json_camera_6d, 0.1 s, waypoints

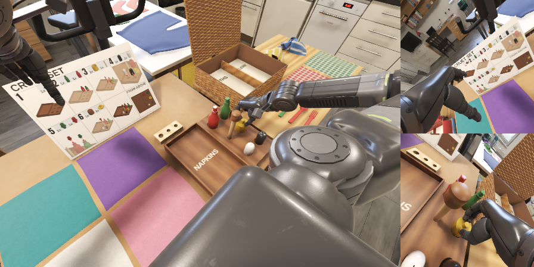R 174 -53 708, -3 60 80, -62 -64 46, 23, tips 15 28 124, 23 65 125, 6 67 125, -10 42 58, -22 40 52. L -347 -105 399, -3 60 80, 72 57 -40, 96, tips 15 12 123, 21 -106 124, 4 -106 125, -13 -107 122, -28 -104 102. Base. Head -46 52. Camera 612, 3 -60 -80
{"right": {"position": [0.174, -0.053, 0.708], "rotation": [-0.786, 0.482, -0.388, -0.618, -0.641, 0.455], "gripper": 0.023, "thumb": [0.015, 0.028, 0.124], "index": [0.023, 0.065, 0.125], "middle": [0.006, 0.067, 0.125], "ring": [-0.010, 0.042, 0.058], "little": [-0.022, 0.040, 0.052]}, "left": {"position": [-0.347, -0.105, 0.399], "rotation": [0.696, -0.562, 0.448, 0.718, 0.568, -0.403], "gripper": 0.096, "thumb": [0.015, 0.012, 0.123], "index": [0.021, -0.106, 0.124], "middle": [0.004, -0.106, 0.125], "ring": [-0.013, -0.107, 0.122], "little": [-0.028, -0.104, 0.102]}, "base": [0.000, 0.000, 0.000], "head": [-0.801, 0.899]}

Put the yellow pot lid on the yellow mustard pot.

{"right": {"position": [0.175, -0.053, 0.709], "rotation": [-0.786, 0.482, -0.388, -0.618, -0.642, 0.454], "gripper": 0.035, "thumb": [0.015, 0.019, 0.124], "index": [0.023, 0.068, 0.125], "middle": [0.006, 0.069, 0.125], "ring": [-0.010, 0.041, 0.065], "little": [-0.021, 0.039, 0.056]}, "left": {"position": [-0.347, -0.105, 0.399], "rotation": [0.695, -0.564, 0.446, 0.718, 0.569, -0.400], "gripper": 0.096, "thumb": [0.015, 0.012, 0.123], "index": [0.021, -0.106, 0.124], "middle": [0.004, -0.106, 0.125], "ring": [-0.013, -0.107, 0.122], "little": [-0.028, -0.104, 0.102]}, "base": [0.000, 0.000, 0.000], "head": [-0.798, 0.899]}
